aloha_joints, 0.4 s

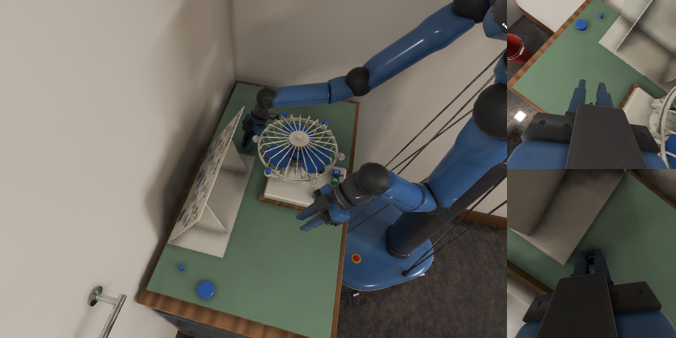R joints -18 38 48 11 -67 -30, 677 19 840, 27 26 -93, 71 -71 0, 15. L joints 27 -11 144 0 -93 0, 409 385 1025, 57 29 -77, 45 -89 0, 23. Torso joints 705. Base. Camera 453 770 1806, 14 -55 -82, -97 -26 0
[0.476, -0.185, 2.509, 0.001, -1.626, -0.005, 0.24, -0.316, 0.659, 0.845, 0.184, -1.163, -0.517, 0.16, 0.705, 0.000, 0.000, 0.000]

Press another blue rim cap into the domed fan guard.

[0.477, -0.186, 2.510, 0.001, -1.626, -0.005, 0.24, -0.319, 0.629, 1.015, 0.172, -1.297, -0.478, 0.00, 0.705, 0.000, 0.000, 0.000]
